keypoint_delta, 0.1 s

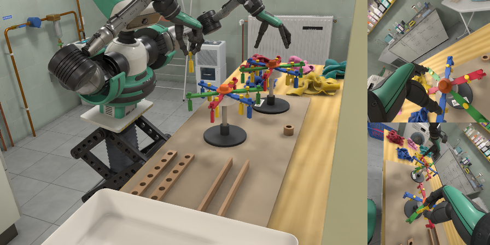R -2 306 1146, 0 100 -1, 90 1 43, 7, tips 15 36 124, 24 57 126, 6 59 125, -9 41 61, -22 40 55. L 324 374 1402, 0 100 -1, -97 0 25, 96, tips 15 12 123, 21 -106 124, 4 -106 125, -13 -107 122, -28 -104 102. Base. Camera 640, -3 44 90, 100 7 0

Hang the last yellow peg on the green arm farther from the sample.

R517549513510500504494500503t500503499i500498499m500499500r500500500l500500500 L500500500
